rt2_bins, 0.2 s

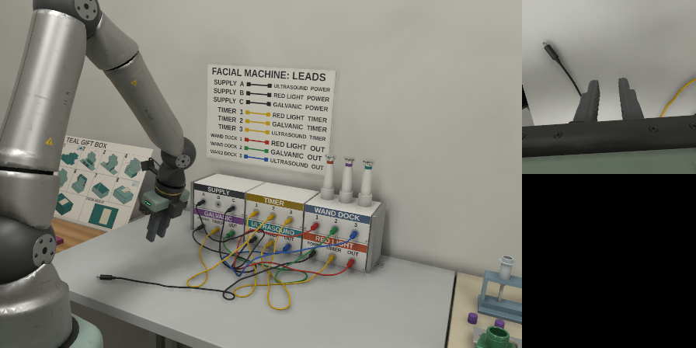R 423 94 100, 1 34 -94, 100 -1 1, 23. Base. Camera -280 -630 509, 82 51 -25, 53 -84 4

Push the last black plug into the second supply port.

0 108 140 124 129 129 155 201 128 128 128
